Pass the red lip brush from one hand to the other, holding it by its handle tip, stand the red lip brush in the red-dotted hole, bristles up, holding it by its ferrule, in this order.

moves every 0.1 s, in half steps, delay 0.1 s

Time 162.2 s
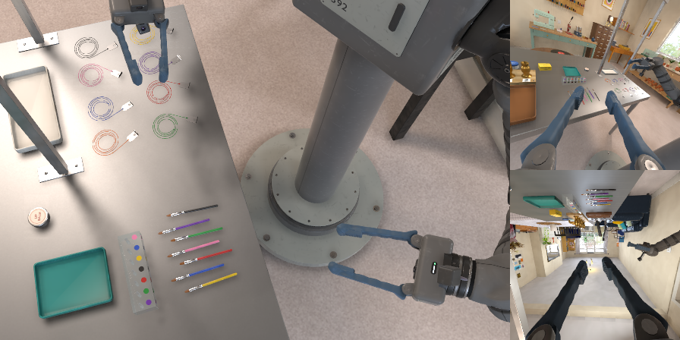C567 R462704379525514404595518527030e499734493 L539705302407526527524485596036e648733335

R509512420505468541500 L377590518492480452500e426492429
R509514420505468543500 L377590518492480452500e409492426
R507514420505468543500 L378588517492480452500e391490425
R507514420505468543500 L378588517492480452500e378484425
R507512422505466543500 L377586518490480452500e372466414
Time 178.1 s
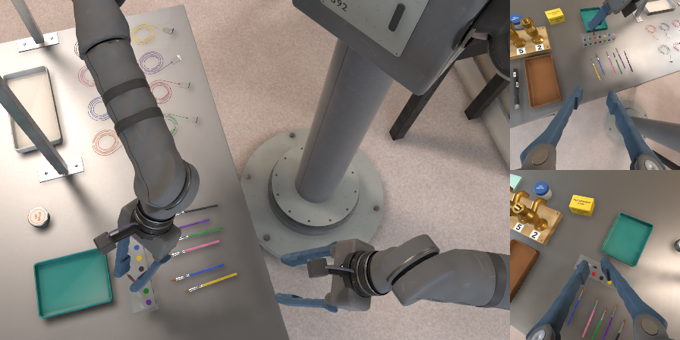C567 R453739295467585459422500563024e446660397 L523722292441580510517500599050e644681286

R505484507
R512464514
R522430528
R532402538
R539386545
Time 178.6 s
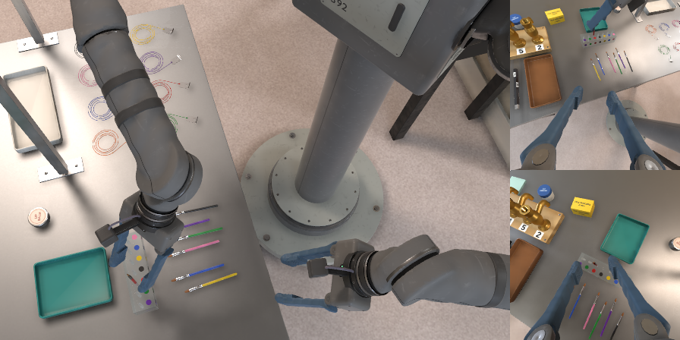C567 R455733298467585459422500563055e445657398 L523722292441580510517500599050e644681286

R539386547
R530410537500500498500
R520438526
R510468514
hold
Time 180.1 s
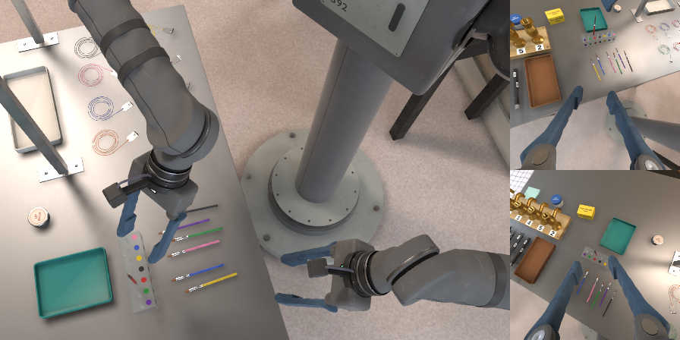C567 R461714305467585459422500563055e443642404 L523722292441580510517500599050e644681286

done
